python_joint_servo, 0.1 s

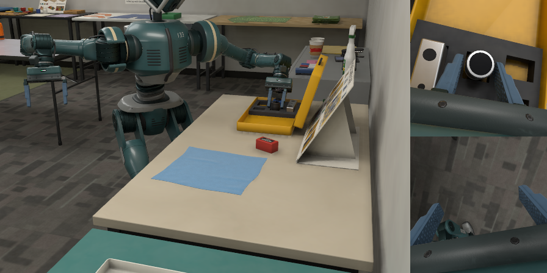R joints 85 126 -73 128 -86 78 20, 259 -514 158, 37 -9 -93, -28 -96 -1, 110. L joints -43 59 44 120 95 -68 139, 351 387 40, 45 -46 -77, -71 -70 1, 45. Torso joints 306. Base. Camera 1891 -746 598, -83 43 -35, 46 89 -1
right.servo_j([1.492, 2.191, -1.272, 2.228, -1.508, 1.357, 0.343])
right.gripper.move(0.110)
left.servo_j([-0.742, 1.023, 0.766, 2.101, 1.652, -1.180, 2.418])
left.gripper.move(0.045)
torso.move(0.306)
base.move(0.000, 0.000, 0.000)

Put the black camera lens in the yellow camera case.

left.servo_j([-0.741, 1.025, 0.786, 2.107, 1.659, -1.197, 2.428])
